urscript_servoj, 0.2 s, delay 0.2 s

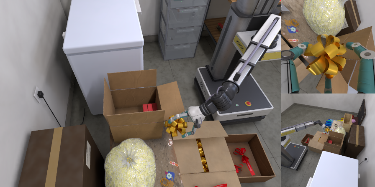R joints 47 147 145 -36 -57 113, 554 -716 306, 2 -74 -68, -86 -35 36, 107, tips 0 -62 147, 53 30 147, -53 31 147. Torso joints 412. Camera 1000 -946 1184, -61 6 -79, 13 99 -3
servoj([0.8189, 0.147, 0.145, -0.6294, -0.9892, 1.9782])
rq_move(64)
set_thumb([0.000, -0.062, 0.147])
set_index([0.053, 0.030, 0.147])
set_middle([-0.053, 0.031, 0.147])
set_torso([0.412])

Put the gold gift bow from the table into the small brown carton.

servoj([0.8669, 0.103, 0.101, -0.6853, -0.9262, 1.9878])
rq_move(90)
set_thumb([0.000, -0.052, 0.147])
set_index([0.039, 0.022, 0.147])
set_middle([-0.038, 0.022, 0.147])
